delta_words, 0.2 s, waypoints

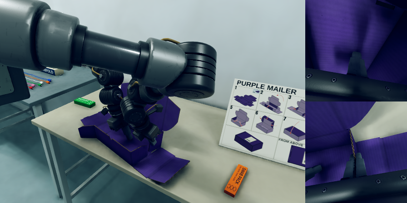R 11 506 651, 33 88 34, 73 -1 -68, 3. L -92 550 737, 32 95 -2, 67 -21 72, 0. Base. Camera 567, 1 45 89, 100 -2 0

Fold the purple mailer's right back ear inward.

R left 7 down 20 near 7 tipnear 1 ccw 1 tipleft 1 open 1 L right 1 down 8 away 4 tipaway 0 open 1
